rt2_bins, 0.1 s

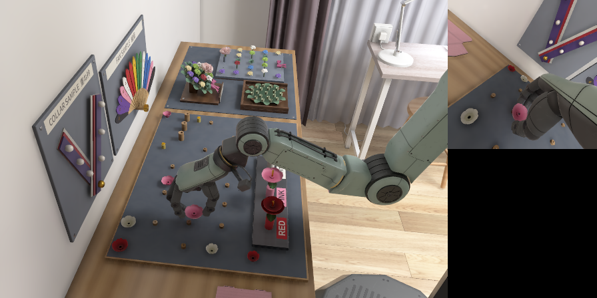R 587 306 59, 2 1 -100, 88 47 3, 41, tips 20 26 149, 31 85 150, 8 86 150, -13 50 69. Base. Camera 204 868 809, 37 -68 -63, -86 -50 4

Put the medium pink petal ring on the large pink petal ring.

0 119 115 137 128 128 126 198 128 128 128 128 128 128 128 128 128 127 129 128 128 128 128
